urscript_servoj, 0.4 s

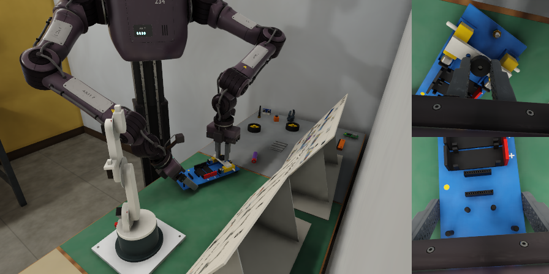R joints 58 26 -100 75 -36 10 -146, 431 20 23, -10 61 -79, 99 16 0, 99. L joints 61 42 -91 97 -71 -24 91, 408 167 67, 0 0 -100, 77 63 0, 24. Torso joints 834. Base. Camera 1122 -178 546, -83 32 -45, 36 93 0
servoj([1.0078, 0.4610, -1.7539, 1.3098, -0.6298, 0.1792, -2.5481]) # right
rq_move(25) # right
servoj([1.0581, 0.7267, -1.5911, 1.6995, -1.2444, -0.4216, 1.5945]) # left
rq_move(200) # left
set_torso([0.834])
set_base([0.000, 0.000, 0.0000])

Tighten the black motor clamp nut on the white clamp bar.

servoj([1.0100, 0.4654, -1.7532, 1.3154, -0.6313, 0.1779, -2.5478]) # right
rq_move(58) # right
servoj([1.1685, 0.7171, -1.7369, 1.7204, -1.1814, -0.3715, 0.7014]) # left
rq_move(214) # left
set_torso([0.832])
set_base([0.000, 0.000, -0.0001])
